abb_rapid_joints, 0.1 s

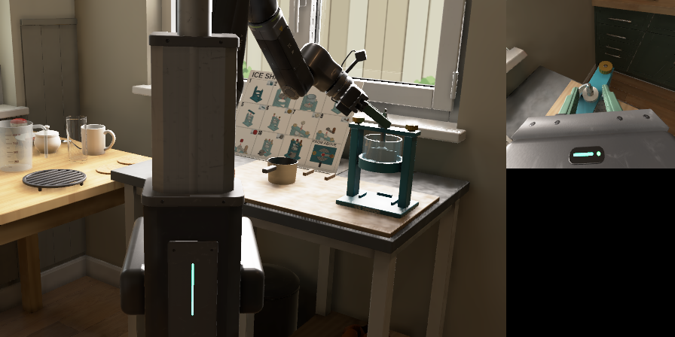R joints 47 24 116 -91 40 -52, 287 -452 228, -13 -80 -59, -99 15 0, 44. Torso joints 433. Base. Camera -1136 -4 505, 96 -9 -27, -9 -100 3
MoveAbsJ [47.1,24.2,116.0,-90.9,39.6,-52.4], vmax, fine, tool0;
g_MoveTo 43.9;
Set_torso [433.1];
Set_base [0.0,0.0,0.0];

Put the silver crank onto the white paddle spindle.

MoveAbsJ [46.6,23.5,115.8,-89.5,39.9,-53.9], vmax, fine, tool0;
g_MoveTo 43.7;
